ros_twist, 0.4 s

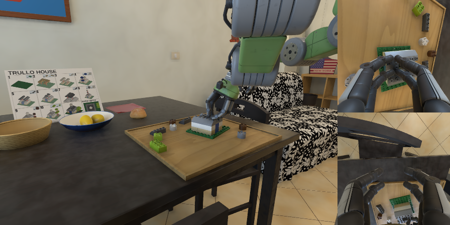R 474 -337 153, 0 0 -100, -100 2 0, 45, tips 18 -31 147, 18 30 147, -18 30 147, -18 -30 146. L 386 -26 88, 26 32 -91, 93 16 33, 0, tips 19 8 146, 18 -8 146, -18 -5 145, -18 12 147. Base. Camera -137 540 303, 80 -54 -26, -56 -83 -1

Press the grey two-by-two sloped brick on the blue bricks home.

right_twist: {linear: {x: 0.002, y: -0.001, z: -0.002}, angular: {x: 0.00, y: 0.00, z: 0.00}}
right_gripper: {position: 0.045}
right_thumb: {thumb_x: 0.000, thumb_y: 0.000, thumb_z: 0.000}
right_index: {index_x: 0.000, index_y: 0.000, index_z: 0.000}
right_middle: {middle_x: 0.000, middle_y: 0.000, middle_z: 0.000}
right_ring: {ring_x: 0.000, ring_y: 0.000, ring_z: 0.000}
left_twist: {linear: {x: 0.003, y: 0.002, z: 0.028}, angular: {x: 0.00, y: 0.00, z: 0.00}}
left_gripper: {position: 0.000}
left_thumb: {thumb_x: 0.000, thumb_y: 0.000, thumb_z: 0.000}
left_index: {index_x: 0.000, index_y: 0.000, index_z: 0.000}
left_middle: {middle_x: 0.000, middle_y: -0.007, middle_z: 0.003}
left_ring: {ring_x: 0.000, ring_y: -0.009, ring_z: -0.003}
cmd_vel: {linear: {x: 0.000, y: 0.000}, angular: {z: 0.000}}
